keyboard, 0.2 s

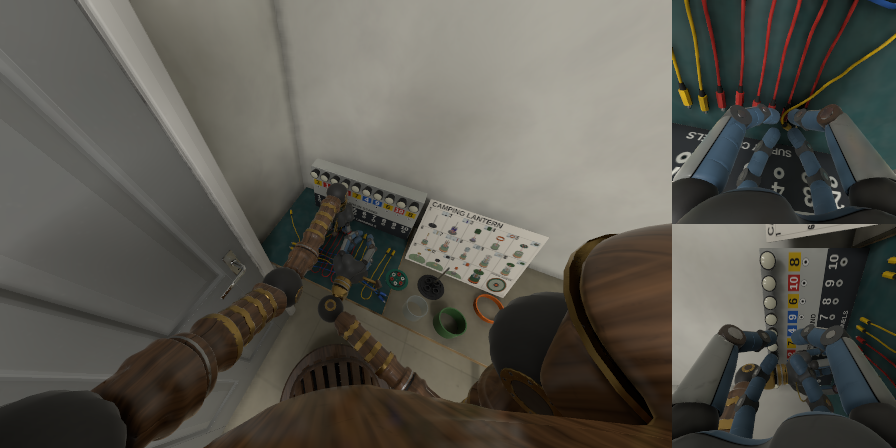R 106 729 447, 44 0 90, -64 71 31, 36, tips 0 -28 179, 28 0 179, 0 28 178, -27 0 179. L 26 912 641, 7 98 16, -82 15 -55, 23, tips 0 21 179, 22 0 179, 0 -21 179, -22 0 179. Base. Head -10 54. Camera 945, 0 81 58, 100 0 0

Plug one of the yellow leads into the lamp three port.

R> x1 L> x3 thumb 0 -3 0 index -2 0 0 middle 0 2 0 ring 3 0 0
